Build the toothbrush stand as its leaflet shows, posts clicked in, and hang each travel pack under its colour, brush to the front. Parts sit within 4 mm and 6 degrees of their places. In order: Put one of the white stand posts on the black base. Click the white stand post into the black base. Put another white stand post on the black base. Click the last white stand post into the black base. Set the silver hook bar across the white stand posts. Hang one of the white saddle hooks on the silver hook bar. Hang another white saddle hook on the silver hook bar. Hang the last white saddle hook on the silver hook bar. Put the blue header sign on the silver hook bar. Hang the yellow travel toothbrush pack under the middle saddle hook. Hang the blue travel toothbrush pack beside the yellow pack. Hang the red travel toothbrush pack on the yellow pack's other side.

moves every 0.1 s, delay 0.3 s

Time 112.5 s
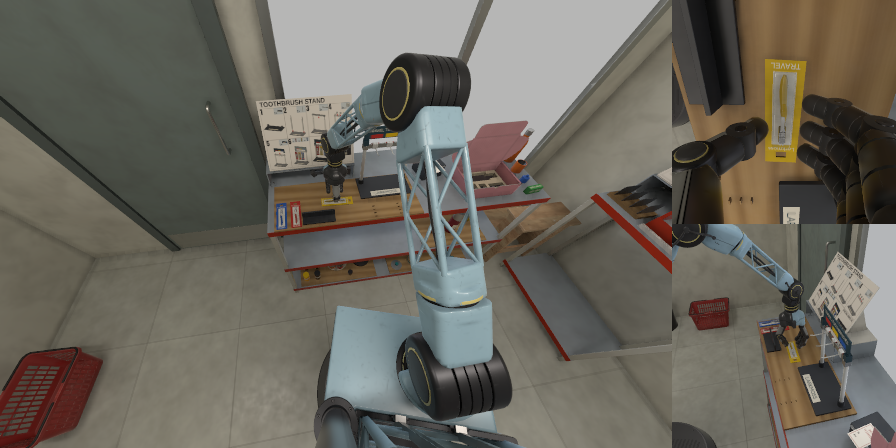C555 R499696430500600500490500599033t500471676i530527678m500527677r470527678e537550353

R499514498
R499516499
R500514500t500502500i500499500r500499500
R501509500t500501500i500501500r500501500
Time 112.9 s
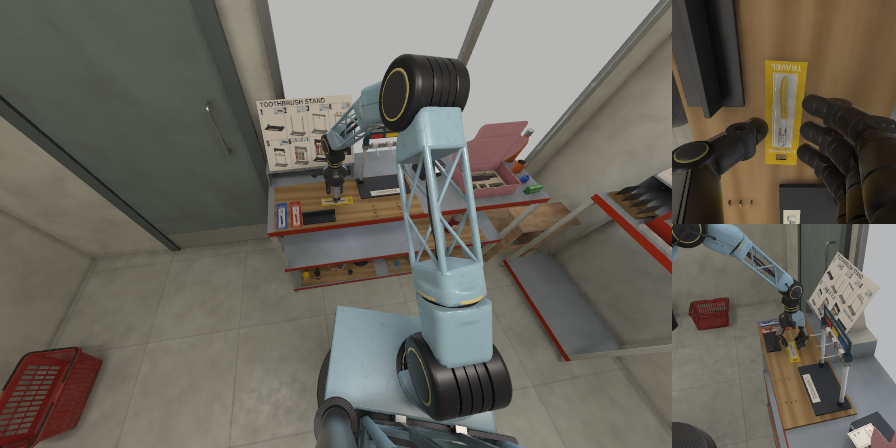C555 R499698429500600500490500599033t500471676i530527678m500527677r470527678e537550353

R501504500t500503499i500499500m500499500r500499500
R500501500t500501500m500500501
Rt500504500i500496500m500497500r500496500
Rt500504500i500496500m500496500
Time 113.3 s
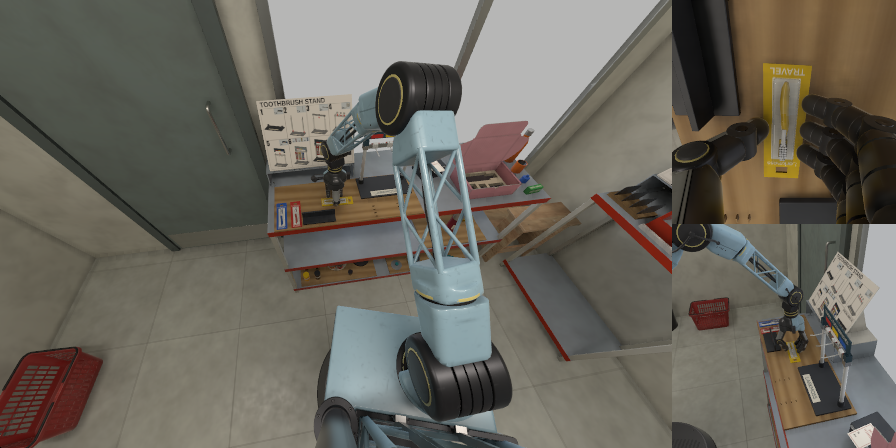C555 R499703429500600500490500599032t500472676i530527678m500527677r470527678e536553355

Rt500504500i500496500m500495500r500496500
Rt500499500i500501500m500496500r500496500
Rt500499500m500496500r500496500
Rm500495500r500501500
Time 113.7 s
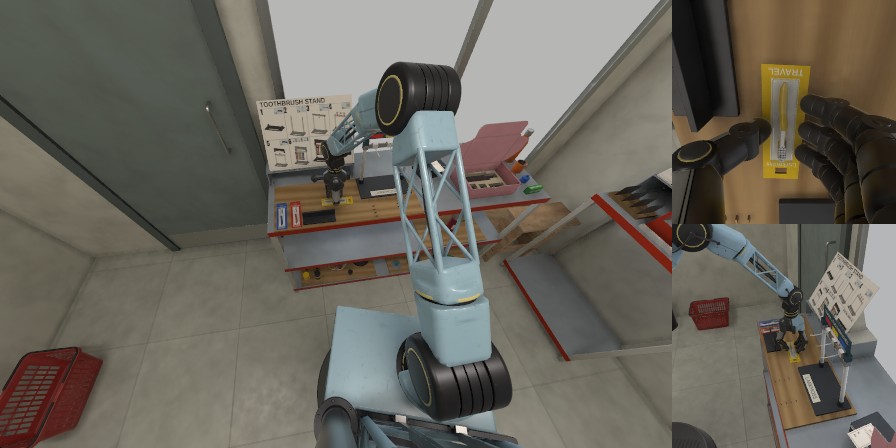C555 R498703429500600500490500599026t500475676i530524678m500524678r470523678e536553355

Rm500495500
Rt500504499i500498500m500499500r500499500
Rt500509498i500496499m500498499r500495499
Rt500513496i500494498m500496498r500493498
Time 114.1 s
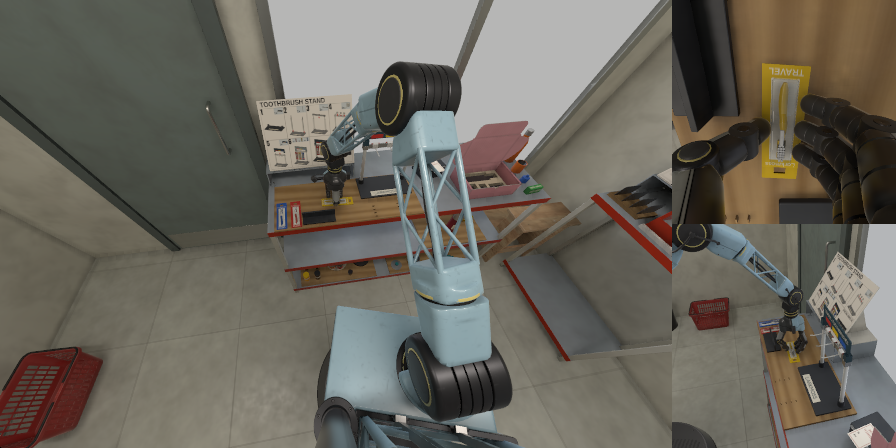C555 R499703429500600500490500599024t500474676i530525678m500521678r470522678e536553355

Rm500495498
Ri500495499m500493497r500494498
hold
Rm500493498
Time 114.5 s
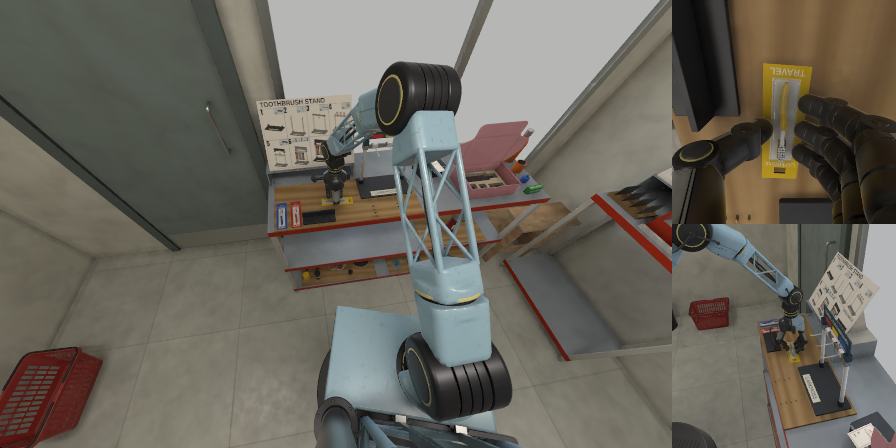C555 R499703429500600500490500599021t500477675i530522677m500521678r470520678e536553355

hold
R500498500
R502488500501498500500
R505476499504496501500
R513470499511491503500
R522471499517485503500
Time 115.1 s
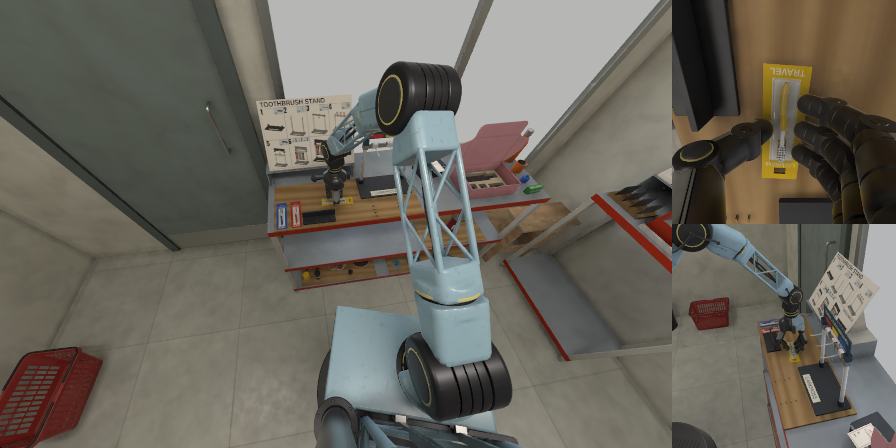C555 R499703429500600500490500599021t500477675i530522677m500521678r470520677e536553355

R529475497520482502500
R532479497522481502500
R533483497522482500500
R533487497522483498500
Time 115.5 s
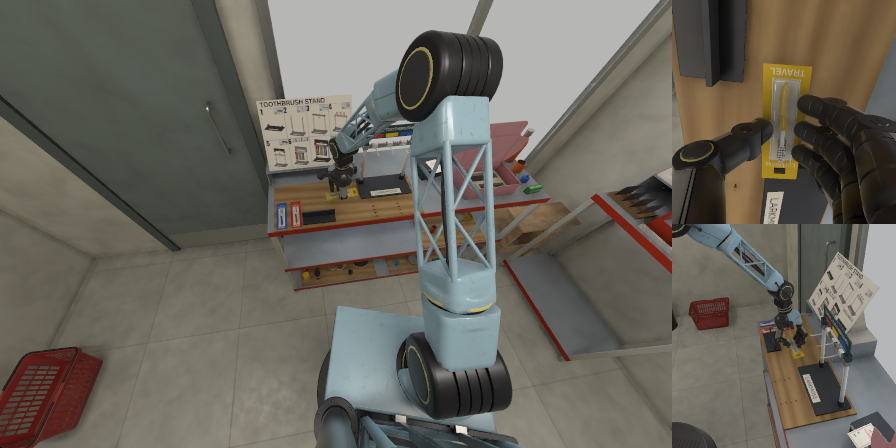C555 R507689429494597523470477593021t500477675i530522677m500521678r470520677e544537343

R529490496521484497500
R527492497519486496500e478491486
R527493498519488495500e484497493
R530494498522488492500e492501500
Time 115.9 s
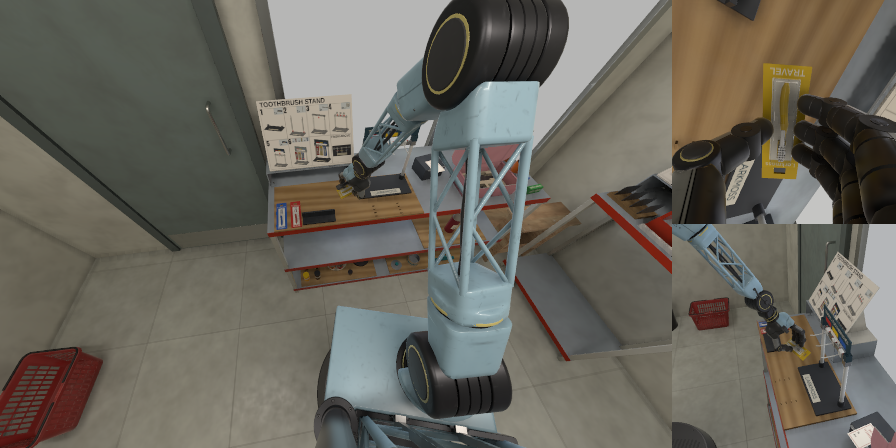C555 R519684429486587547449453572021t500477675i530522677m500521678r470520677e546529334

R533494498525487489500e503506509
R535494498526487487500e514511517
R536496499527488485500e525517524
R534496500527490483500e532524529
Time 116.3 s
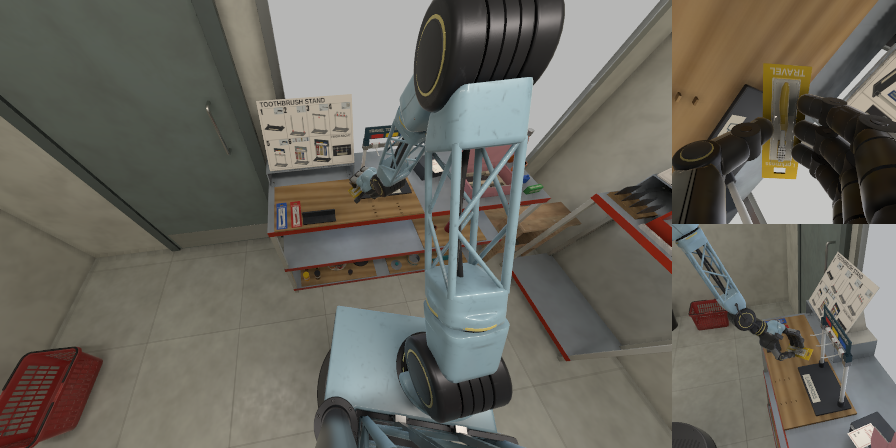C555 R531680428482570569432440543021t500477675i530522677m500521678r470520677e540527330

R534496501527492481500e535529533
R532495504528494479500e523535536
R530494507528495478500
R526494511527496477500
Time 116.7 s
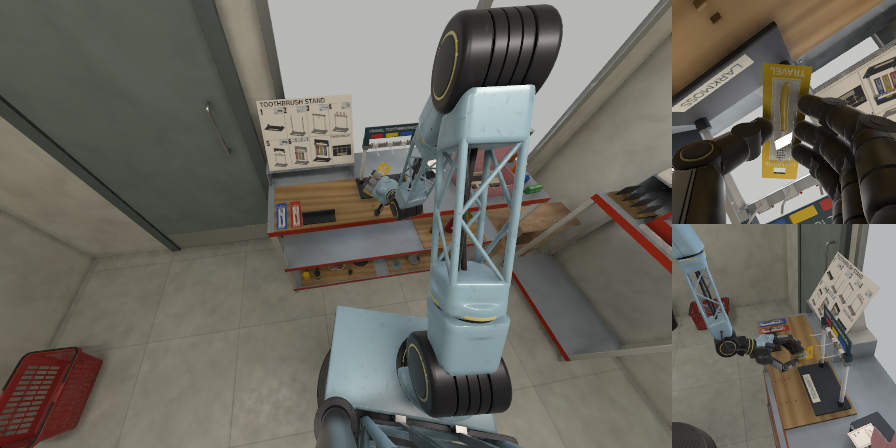C555 R548676428482540590412452503021t500477675i530522677m500521678r470520677e554536342

R522493514526498478500
R516495517522500482500
R508498518516501488500
R502500511509501494500
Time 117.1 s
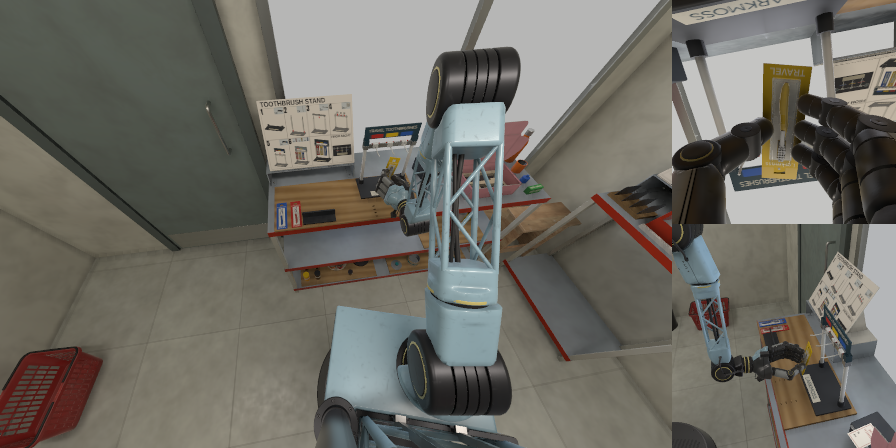C555 R559672431484512598403482486021t500477675i530522677m500521678r470520677e555548353

R501501504
hold
hold
hold
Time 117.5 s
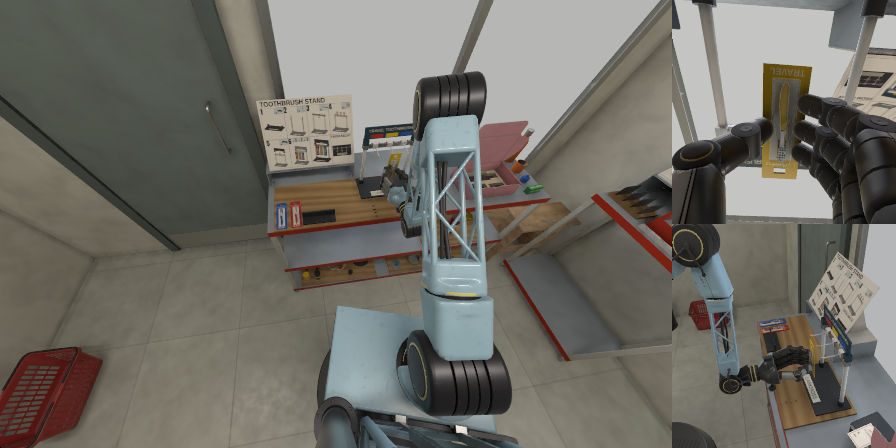C555 R562671437484495599401500484021t500477675i530522677m500521678r470520677e554560361

hold
R499501505500499499500
R498503511
R498503513500499499500
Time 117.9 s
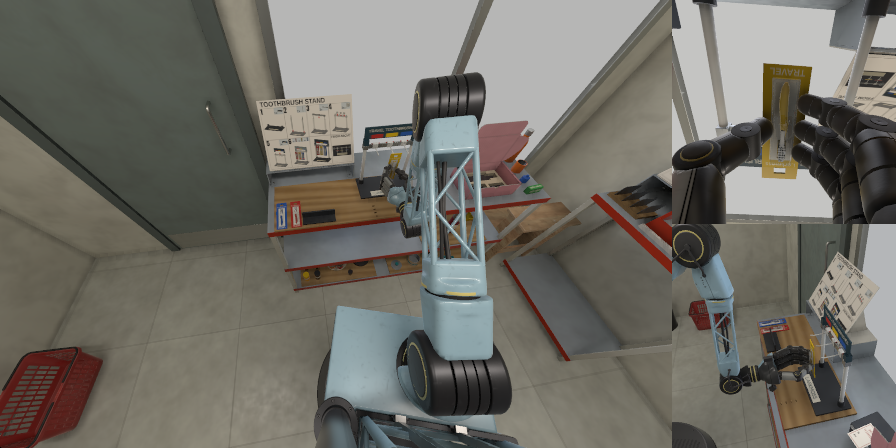C555 R562671437485495599401500485021t500477675i530522677m500521678r470520677e554560362

R498502513
R498502514
R498502516
R498502514
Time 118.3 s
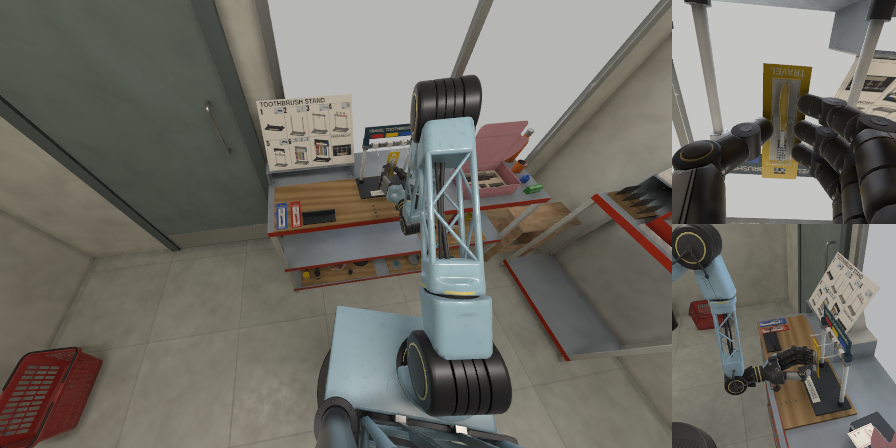C555 R561672441483495598401501483021t500477675i530522677m500521678r470520677e553562362

R498502510
R499502505
hold
hold
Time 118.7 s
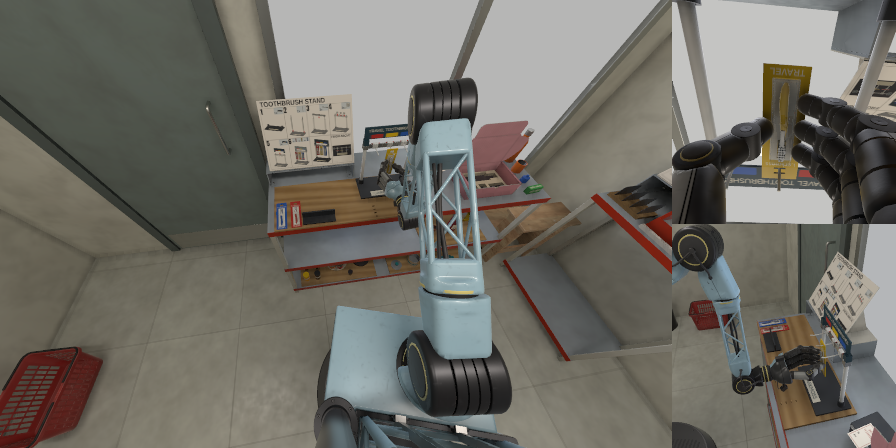C555 R560673448483495598401501483021t500477675i530522677m500521678r470520677e552563364

Rt500508497i500497499m500494498r500496499
Rt500503500i500499500m500498500r500499500
Rt500499500i500501500m500501500r500501500
hold
Ri500501500m500501500r500501500
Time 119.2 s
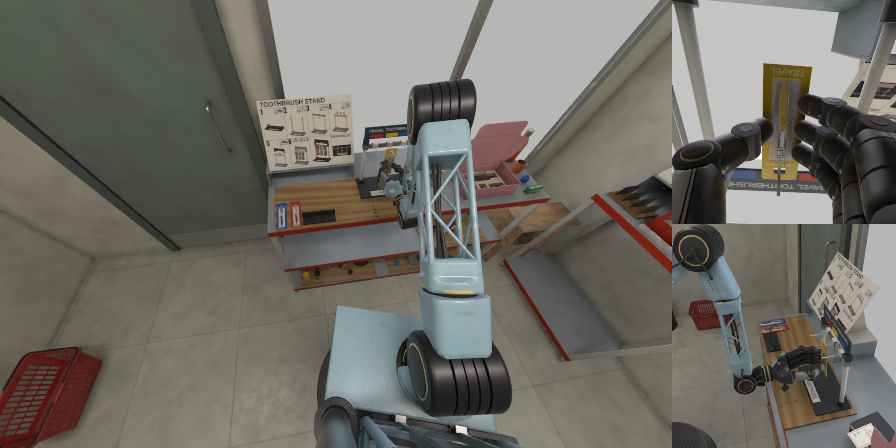C555 R560673449483495598401501483021t500477675i530522677m500521678r470520677e552564364

Rt500499500i500501500m500501500r500501500
Rt500497500i500503500m500503500r500503500
Rt500496500i500503500m500503500r500503500
Rm500504500r500503500
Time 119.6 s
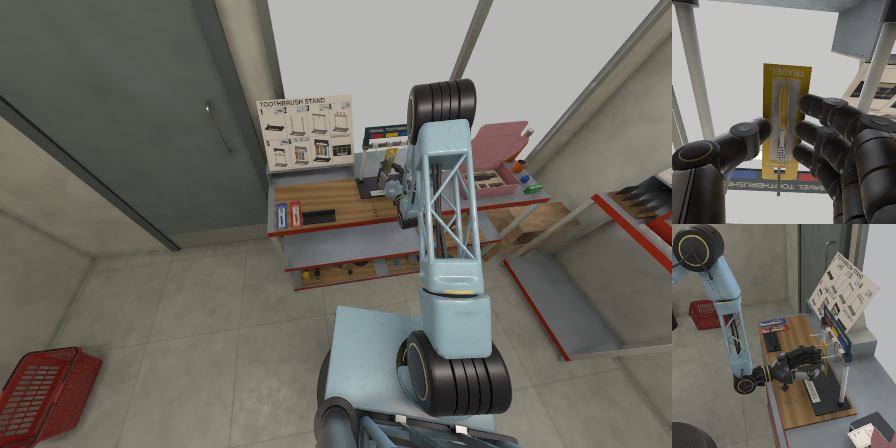C555 R560673448483495598401501483024t500475676i530523678m500522678r470522678e552564364

Rr500503500
R501499498i500501500
R502500487
R502501475498500500500
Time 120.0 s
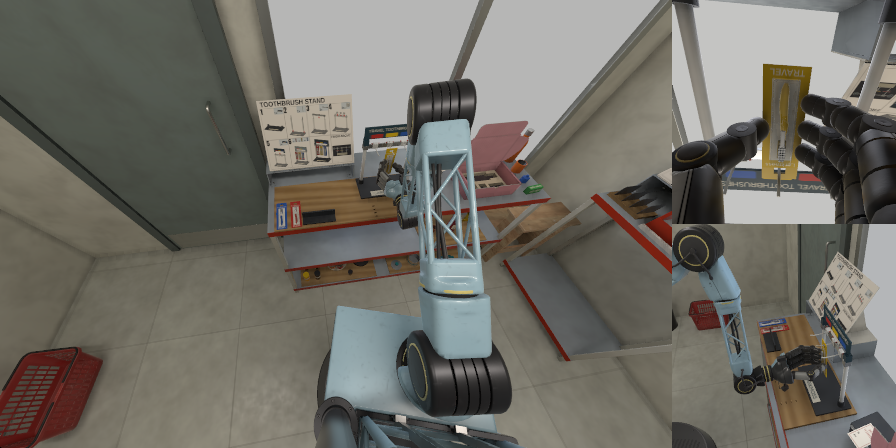C555 R560673448483495598401501483030t500472676i530526678m500525678r470525678e552564364

R496501469493500499500
R485500469488499499500
R472500473484498500500
R462501478481498500500
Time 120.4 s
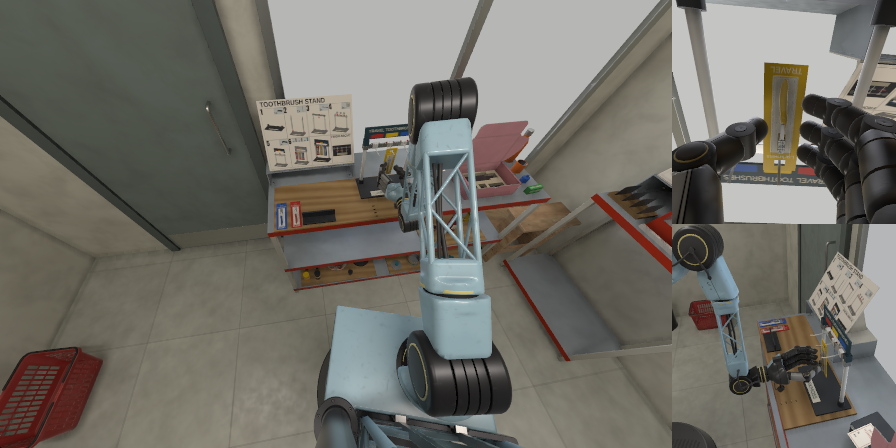C555 R561674443483496599401501483033t500471676i530526678m500527678r470527678e552563363

R456503482480499499500e479458464
R453503484480499499500
R452504487480498499500
R451505488480498499500
